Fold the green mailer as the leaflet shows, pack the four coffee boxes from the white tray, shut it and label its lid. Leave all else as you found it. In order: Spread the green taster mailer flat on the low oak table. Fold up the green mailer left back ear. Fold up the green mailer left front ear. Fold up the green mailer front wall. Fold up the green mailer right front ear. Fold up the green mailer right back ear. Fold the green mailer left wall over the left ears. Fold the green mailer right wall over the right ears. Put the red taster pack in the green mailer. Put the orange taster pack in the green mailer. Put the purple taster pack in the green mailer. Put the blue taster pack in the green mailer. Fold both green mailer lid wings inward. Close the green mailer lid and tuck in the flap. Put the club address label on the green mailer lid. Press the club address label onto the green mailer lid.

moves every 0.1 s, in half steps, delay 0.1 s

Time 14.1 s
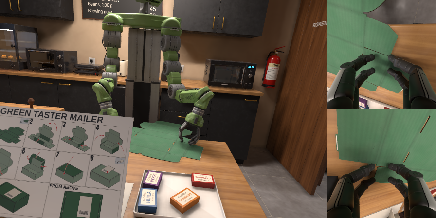C516 R441607488528593479596471501029t519478646i518523646m482523646r482477646e414549578 L535607487471594484596527490029t519522647i518477647m482477647r482523647e524558568

R449514586 L432510449
R457514585 L430510448
R461516581t501487502 L423510444494500505500t499505501
R466516574 L414508435489500505500t497505502
R475518563t500490502 L411510421479500506500t494501501
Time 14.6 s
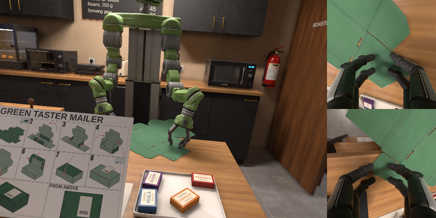C516 R431606509528594479596472501034t519473647i518523646m482523646r482477646e411553597 L520606477472594483596527491035t523528647i518477647m482477647r482523647e520554560

R482522554504498500500t500493502 L417516421472502505500t494498500
R494522555t500493502 L427512440468502506500t498499500
R506516556t500497501 L430510452466502506500
R518508554t500507499 L433508457468500506500t500500501
R528506549t500509498r500495503 L435508455468500504500
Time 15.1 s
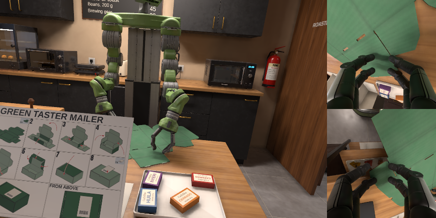C516 R429609521528594480596472501040t519467649i518523646m482523646r482481644e411553609 L502606459470588463595526484030t517523646i518477647m482477647r482523647e514554559

R535506538t500508498r500494503 L436510451468500504500
R538504530r500495503 L436508451468500504500t501501501
R543504527 L437508455470500505500
R547502527r500497501 L439508459472500505500t501502501
R550500518 L450510463474500503500t502503501
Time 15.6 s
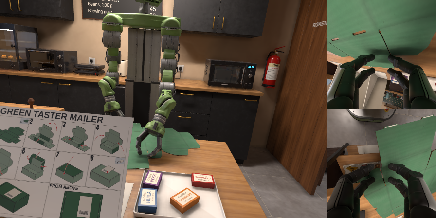C516 R440610530528594480596472501031t519476647i518523646m482523646r482475648e409553618 L485606444468573440595522477028t517521646i518477647m482477647r482523647e508555559

R553500508 L462508466478500502500
R554500498 L472508467
R551500492r500501499 L482510466t501504502
R543500491 L489510473t501505502
R532500494r500502499 L492510483
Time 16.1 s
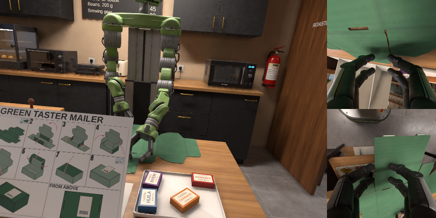C516 R453610530528594481596472501031t519477647i518523646m482523646r482475647e409553614 L479606435468567433595520475027t519520646i518477647m482477647r482523647e505551553

R518500498 L495510492t501507502
Rr500502500
Rr500502500 L498510504t500507502
Lt500508502
R500494500t500497500i500503500m500503500r500499500 L500504502t500510502i500498500m500498500r500502500
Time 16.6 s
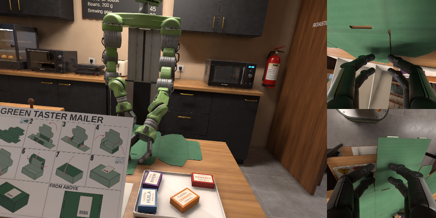C516 R455610530528594481596471501031t519477647i518523646m482523646r482476647e410553613 L478606434468567433595520475028t518521646i518477647m482477647r482523647e505550551

R497460494 L501470490t501512501i500497500m500497500r500503500
R496430484500500498500t500503500i500497500m500498500r500501500 L502434484t501512501
R493434456502500496500t500508498i500489497m500489497r500511497 L504416514t500502500
R490458429503500494500t500520493i500473490m500473490r500527489 L507428560500500504500t499495499i500502500m500502500r500498500
R488476411503500494500t500501500i500499500m500499500r500501500e522498409 L514452587504500514500t499493499
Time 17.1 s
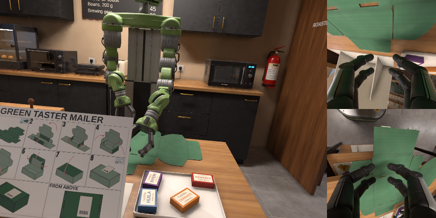C516 R454598521531593482595469501015t519483644i518514644m482515644r482486644e412550606 L479592437467567433595521475040t519531647i518475647m482475647r482526647e506553556

R487484403503498494500 L525468594507500527500t500493499
R487490399503500492500m500513505 L537492594513500543500t500496499i500504499m500504499r500496499
R487490399503500492500 L545504594516500555500t500490498i500514496m500514496r500486496
R487490399503500492500m500502501 L547508593517500560500t500498499i500503499m500503499r500497499
R487488401503500492500i500501501 L547506595517500560500t500500501i500497501m500497501r500503501
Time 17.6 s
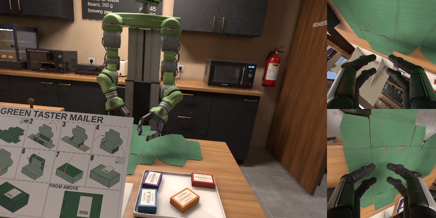C516 R451595494538591486592461500025t519479646i518520646m482520646r482479646e415546579 L488588461445557439580557480019t518520645i518485645m482485645r482515644e513563576

R485488401503500494500 L545506596517500560500
R485488401501500492500 L545508596517502560500
R487490401501500492500 L545508596515502561500
R487492403503502492500 L545508594515500561500
R488490413501502494500 L539508582514500553500
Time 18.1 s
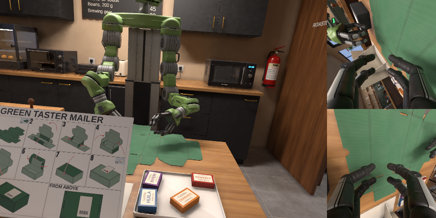C516 R448593468545589491589454499026t519479646i518521647m482521647r482479646e414533552 L499589485422529445540591492030t518523647i518477647m482477647r482523647e516567590

R490492425500502496500 L534508571513500547500
R491494439500500496500 L527506561510500539500
R494494464 L517502540507502525500
R497496488
hold
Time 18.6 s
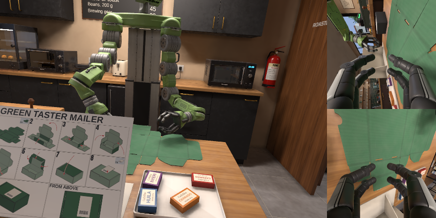C516 R446591455548587492587451498026t519479646i518521647m482521647r482479646e413520536 L505590497417512446514599499030t518523647i518477647m482477647r482523647e516568595

hold
hold
hold
L500500502
R499498506 L500502502
hold
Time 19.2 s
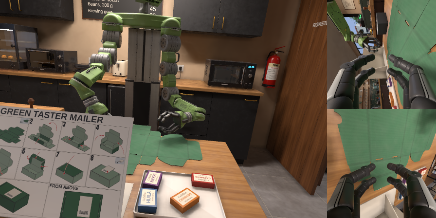C516 R446591455548587491588452498026t519479646i518521647m482521647r482479646e413520536 L505590497416511447514599499030t518523647i518477647m482477647r482523647e517568595

hold
hold
B496502500
B486506500
B471512499
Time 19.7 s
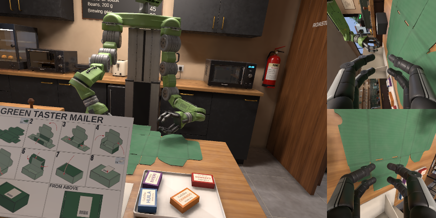C516 R446592456548587491588452498026t519479646i518521647m482521647r482479646e414521539 L506591498416512447514599500030t518523647i518477647m482477647r482523647e518568597

B459518498
B450522498
L505494509 B447523499
B450522499
B460518499
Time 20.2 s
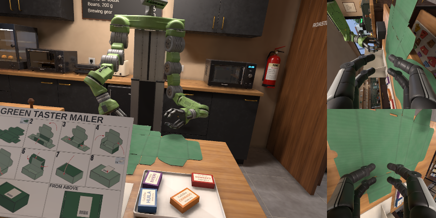C516 R457590480548587490588452498026t519479646i518521647m482521647r482479646e426521563 L517590522416511447514599499030t518523647i518477647m482477647r482523647e529568621

B473512499
hold
hold
hold
hold
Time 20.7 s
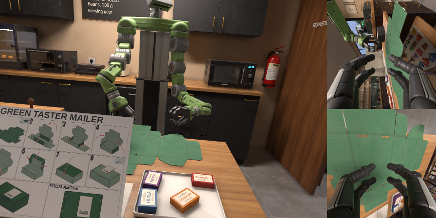C516 R461591488548587490588452498026t519479646i518521647m482521647r482479646e429520569 L521590530416512447514599499030t518523647i518477647m482477647r482523647e533568627

hold
hold
hold
hold
hold
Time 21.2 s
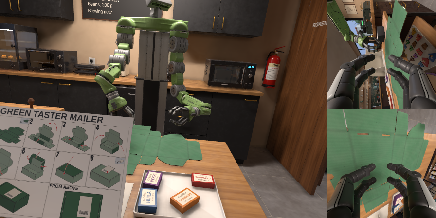C516 R461591488548587490588452498026t519479646i518521647m482521647r482479646e429521570 L521590530416511447514599499030t518523647i518477647m482477647r482523647e533568627

hold
hold
R499512510488500501500 L496542502
R500530518480502500500 L490584503498500504500
R500546520480502500500 L466598506499500512500
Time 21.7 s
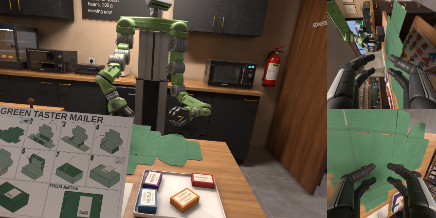C516 R461593488547587486588452500026t519479646i518521647m482521647r482479646e429528575 L520596529416511447514599499030t518523647i518477647m482477647r482523647e534568625

R501550512484502500500 L440582505502500516500
R501554508490500501500 L423562493504500516500
R499554506494500501500 L423540474501500512500
R498540502 L437520461501500506500
R498530504 L455504459
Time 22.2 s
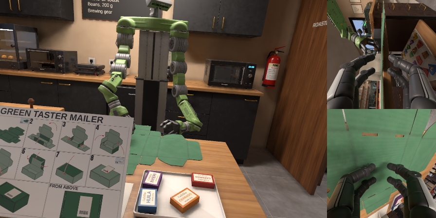C516 R461606490547585477588453504023t519482645i518521647m482521647r482479646e429535580 L504613526415500448500600499030t518523647i518477647m482477647r482523647e535566614

R501524506 L477498474502498500500
Rt499492504
Rt500489505 L500500498
Rt500487506
Rt500485506 Lt500496500i500503500m500503500r500497500
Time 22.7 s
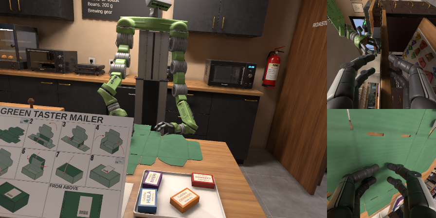C516 R460607490547585477588453504018t518487643i518521647m482521647r482479646e429535579 L500613522415500447500600500030t518523647i518477647m482477647r482523647e534565612

Rt500483507 L502500498t500494500i500505500m500505500r500495500
Rt500482507 L504500496500502498500i500505500m500505500r500495500
Rt500481507 L504496496499502492500t500494500i500505500m500505500r500495500
Rt499480506 L502492498498500482500t500494500i500505500m500505500r500495500
Rt499478506 L498486500499500470500t500494500i500505500m500505500r500495500
